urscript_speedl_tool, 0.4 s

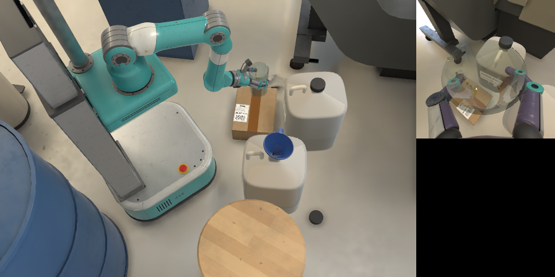R 63 1354 981, 77 52 38, 48 -7 -88, 67, tips 0 -42 122, 10 38 123, -10 40 123. Camera 1857, -9 88 47, 99 11 0

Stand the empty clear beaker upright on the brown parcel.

speedl(in_tool([-0.057, -0.182, 0.119, 0.17, 0.04, 0.07]), a=5)
rq_move(130)
set_thumb([0.000, 0.000, 0.000])
set_index([0.000, 0.000, 0.000])
set_middle([0.000, 0.000, 0.000])
